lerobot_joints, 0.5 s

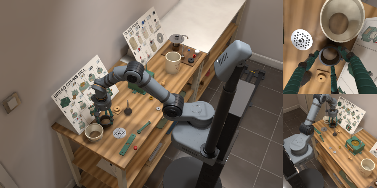R joints -29 11 39 95 -15 53 36, 577 202 36, 0 -1 -100, 51 86 -1, 79. Torso joints 713. Base. Camera -157 994 1423, 35 -58 -74, -86 -52 0
{"j1.pos": -29.3, "j2.pos": 10.6, "j3.pos": 39.5, "j4.pos": 95.1, "j5.pos": -14.9, "j6.pos": 52.9, "j7.pos": 35.9, "grip.pos": 61, "t1.pos": 713.0, "forward.pos": 0.0, "left.pos": 0.0, "turn_left.pos": 0.0}

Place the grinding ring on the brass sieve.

{"j1.pos": -26.9, "j2.pos": 10.4, "j3.pos": 33.0, "j4.pos": 95.1, "j5.pos": -17.1, "j6.pos": 60.6, "j7.pos": 31.3, "grip.pos": 53, "t1.pos": 713.1, "forward.pos": 0.0, "left.pos": -0.2, "turn_left.pos": 0.0}
